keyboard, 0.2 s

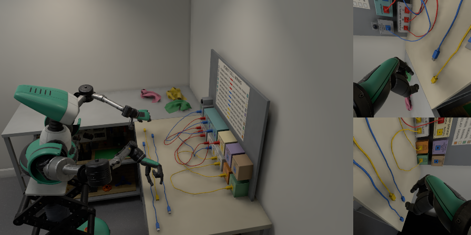R -109 1005 1133, 19 71 -67, 96 0 27, 18, tips 15 24 124, 15 70 126, 6 44 74, -10 40 66, -21 39 60. L -226 992 1747, -8 71 70, -99 0 -11, 17, tips 15 -24 124, 15 -70 125, 6 -43 74, -10 -40 66, -21 -39 59. Base. Camera 1091, 0 48 88, 100 1 0

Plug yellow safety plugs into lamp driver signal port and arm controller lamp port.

R> a1 f27 s8 e4 x1 L> a4 f32 w11 q4 x1
